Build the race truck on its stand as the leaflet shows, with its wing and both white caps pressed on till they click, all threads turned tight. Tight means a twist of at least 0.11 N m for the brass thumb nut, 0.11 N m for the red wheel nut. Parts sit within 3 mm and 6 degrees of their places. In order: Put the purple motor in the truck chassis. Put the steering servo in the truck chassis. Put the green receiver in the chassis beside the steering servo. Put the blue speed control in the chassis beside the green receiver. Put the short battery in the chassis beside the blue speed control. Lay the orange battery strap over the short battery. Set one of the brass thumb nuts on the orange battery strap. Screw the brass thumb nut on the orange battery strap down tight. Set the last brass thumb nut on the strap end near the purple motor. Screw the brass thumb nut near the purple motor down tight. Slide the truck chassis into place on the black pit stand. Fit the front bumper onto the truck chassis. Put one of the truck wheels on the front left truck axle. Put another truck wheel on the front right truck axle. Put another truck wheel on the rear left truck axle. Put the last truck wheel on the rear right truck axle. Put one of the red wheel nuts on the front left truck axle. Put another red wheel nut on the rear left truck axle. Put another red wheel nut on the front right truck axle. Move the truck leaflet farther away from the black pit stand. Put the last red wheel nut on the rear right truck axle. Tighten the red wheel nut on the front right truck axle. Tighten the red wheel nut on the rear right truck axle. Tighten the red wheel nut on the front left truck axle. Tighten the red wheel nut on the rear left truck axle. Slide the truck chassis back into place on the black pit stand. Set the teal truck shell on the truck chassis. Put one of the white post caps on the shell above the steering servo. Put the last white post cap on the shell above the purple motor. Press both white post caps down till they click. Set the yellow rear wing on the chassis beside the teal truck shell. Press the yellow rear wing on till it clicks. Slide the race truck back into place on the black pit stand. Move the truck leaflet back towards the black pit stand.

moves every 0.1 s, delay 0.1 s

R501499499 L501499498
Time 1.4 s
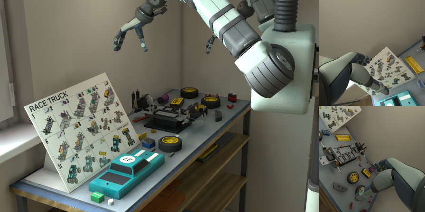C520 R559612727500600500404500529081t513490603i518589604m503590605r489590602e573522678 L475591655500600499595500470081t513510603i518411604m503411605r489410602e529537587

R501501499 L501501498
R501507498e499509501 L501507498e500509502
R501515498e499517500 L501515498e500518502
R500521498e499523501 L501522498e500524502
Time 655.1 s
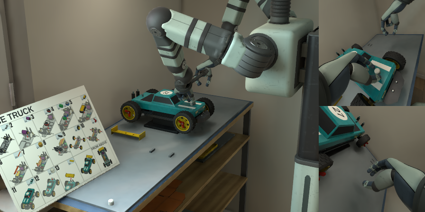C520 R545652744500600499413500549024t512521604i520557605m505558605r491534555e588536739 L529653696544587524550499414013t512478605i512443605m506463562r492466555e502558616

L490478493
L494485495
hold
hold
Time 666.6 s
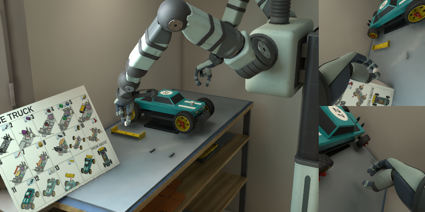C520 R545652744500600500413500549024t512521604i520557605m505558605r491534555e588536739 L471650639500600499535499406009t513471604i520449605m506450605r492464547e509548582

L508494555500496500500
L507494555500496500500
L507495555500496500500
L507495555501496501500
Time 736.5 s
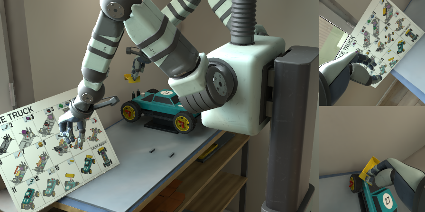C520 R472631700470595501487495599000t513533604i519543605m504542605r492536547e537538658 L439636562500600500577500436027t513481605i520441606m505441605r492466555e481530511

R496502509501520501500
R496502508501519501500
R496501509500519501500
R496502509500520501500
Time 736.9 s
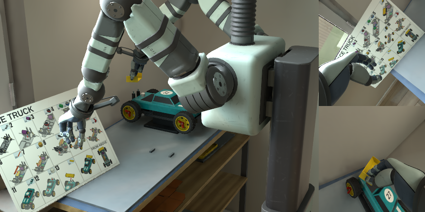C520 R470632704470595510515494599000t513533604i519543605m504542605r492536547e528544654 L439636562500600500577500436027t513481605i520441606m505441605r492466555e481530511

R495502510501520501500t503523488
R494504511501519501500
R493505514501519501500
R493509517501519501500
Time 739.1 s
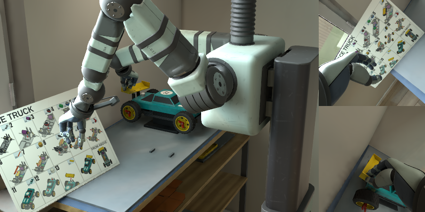C520 R463648717478594526564494577000t512533604i518542605m504542605r492536547e510583648 L439636562500600500577500436027t513481605i520441606m505441605r492466555e481530511

R501500501502493496500
R501501501502491495500
R501501500502492496500
R501500500501495498500
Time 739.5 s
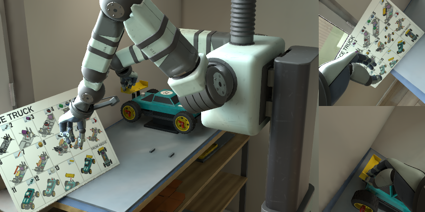C520 R462648718480595526556489582000t512533604i518542605m504542605r492536547e510582648 L439636562500600500577500436027t513481605i520441606m505441605r492466555e481530511

R502500500
hold
hold
R503500500501500500500
R503501500501500499500
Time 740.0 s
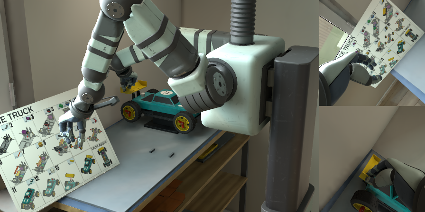C520 R462649718481595526553488584000t512533604i518542605m504542605r492536547e510581648 L439636562500600500577500436027t513481605i520441606m505441605r492466555e481530511

R502504499
R502506499
R502505499
hold
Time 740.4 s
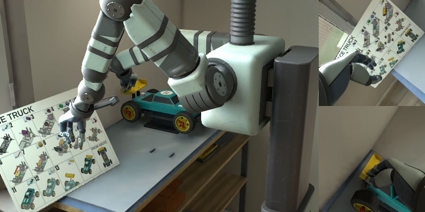C520 R462651718482595527553487584000t511533604i518541605m504542604r492536547e510583647 L439636562500600500577500436027t513481605i520441606m505441605r492466555e481530511

hold
hold
R503494500
R503490500
R502491500
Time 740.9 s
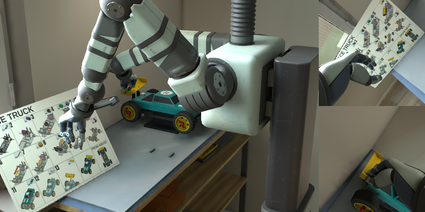C520 R462649718482595527553487584000t511533604i518541605m504542604r492536547e510582647 L439636562500600500577500436027t513481605i520441606m505441605r492466555e481530511

hold
hold
hold
hold
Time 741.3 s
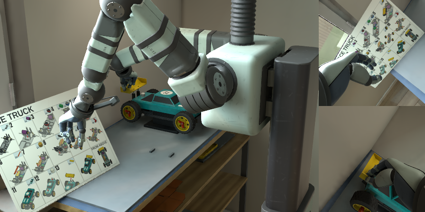C520 R462648718482595527553487584000t511533604i518541605m504542604r492536547e510581647 L439636562500600500577500436027t513481605i520441606m505441605r492466555e481530511

R503498500499500502500
R503498500497501503500
R503500500
R502505499
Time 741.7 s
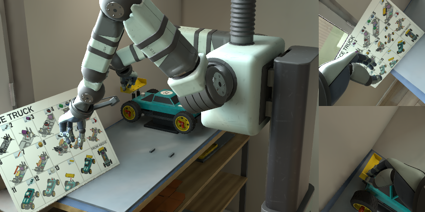C520 R462648718479595524554490584000t511533604i518541605m504542604r492536547e511580648 L439636562500600500577500436027t513481605i520441606m505441605r492466555e481530511

R502507499
R502506500
hold
hold
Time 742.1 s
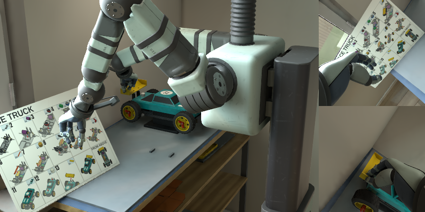C520 R462650718479595524554490584000t511532604i518541605m504542604r492536547e510581648 L439636562500600500577500436027t513481605i520441606m505441605r492466555e481530511

hold
R502500500
hold
hold
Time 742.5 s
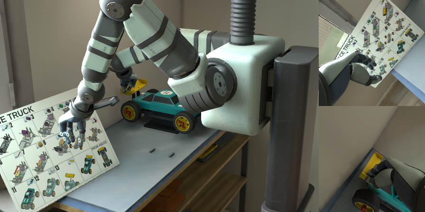C520 R462651718480595524554490583000t511532604i518541605m504542604r492536547e510582648 L439636562500600500577500436027t513481605i520441606m505441605r492466555e481530511

R503500500
hold
hold
hold
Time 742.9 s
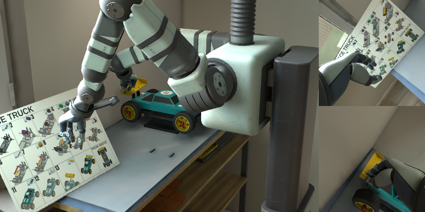C520 R462651718480595524554490584000t511532604i518541605m504542604r492536547e510582648 L439636562500600500577500436027t513481605i520441606m505441605r492466555e481530511

hold
R503502501499499502500
R503504500499498504500
hold
Ri498488494m500489494
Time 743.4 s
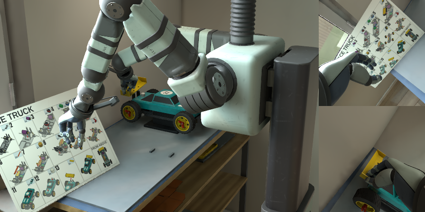C520 R462652717476594523553493585000t511532604i518541605m504541604r492536547e511579650 L439636562500600500577500436027t513481605i520441606m505441605r492466555e481530511

hold
hold
R503498501497499502500
R503496501494499504500
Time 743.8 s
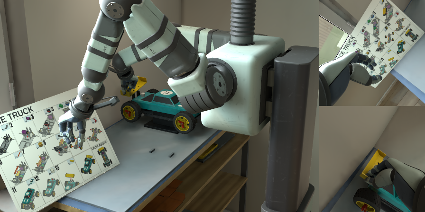C520 R462652717475594522553494585000t511532604i518541605m504542604r492536547e512578651 L439636562500600500577500436027t513481605i520441606m505441605r492466555e481530511

R503494501493499505500
R502496501493500504500
R502496502493500504500
R502497501494500504500
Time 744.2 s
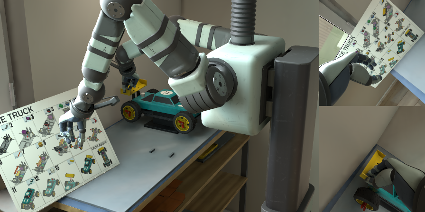C520 R462650718469594512552506585000t511532604i518541605m504542604r492536547e515573655 L440636562500600500577500436027t513481605i520441606m505441605r492466555e481530511

R502498501496500503500
hold
hold
hold
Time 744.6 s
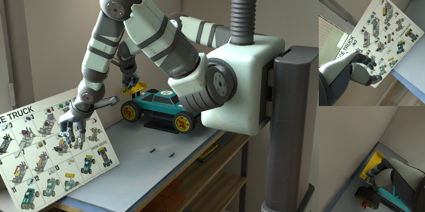C520 R462649718467594509552510585000t511532604i518541605m504542605r492536547e516571657 L439636562500600500577500436027t513481605i520441606m505441605r492466555e481530511

hold
hold
R501499499
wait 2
R501501499501500498500
R500503498502500497500
R500505498503500496500
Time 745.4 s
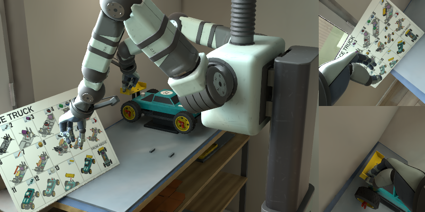C520 R462650718469595510552509585000t511532604i518541605m504542605r492536547e515574655 L440636562500600500577500436027t513481605i520441606m505441605r492466555e481530511

R500504498502500497500
hold
R501500499501500500500
hold
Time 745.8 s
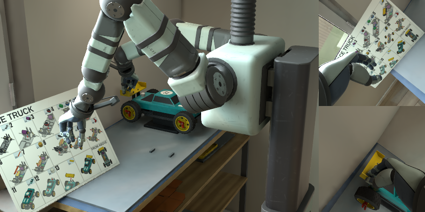C520 R462651718472595512553505585000t511532604i518541605m504542605r492536547e513576654 L439636562500600500577500436027t513481605i520441606m505441605r492466555e481530511

hold
Rt501519492i499490495m500491495
R501499498t500507498i500497499m500497499
R501499497t500499500i499500500m500501500
